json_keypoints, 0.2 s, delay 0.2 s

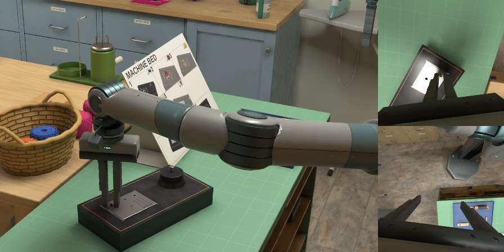R 364 -337 295, 0 0 -100, 0 100 0, 128. L 632 606 67, 0 0 -100, 87 49 0, 15. Base. Camera -193 1541 843, 50 -76 -42, -83 -56 3
{"right": {"points": [363.9, -336.8, 415.2, 363.7, -410.9, 295.2, 363.7, -262.9, 295.1]}, "left": {"points": [631.8, 606.4, 186.6, 647.3, 614.6, 66.5, 616.5, 597.2, 66.6]}, "base": [0.0, 0.0, 0.000]}

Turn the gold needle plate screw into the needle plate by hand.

{"right": {"points": [363.8, -336.7, 415.2, 363.7, -410.7, 295.2, 363.7, -262.7, 295.2]}, "left": {"points": [631.2, 606.6, 186.7, 635.4, 617.3, 66.6, 627.6, 595.1, 66.7]}, "base": [-0.1, -0.1, 0.000]}
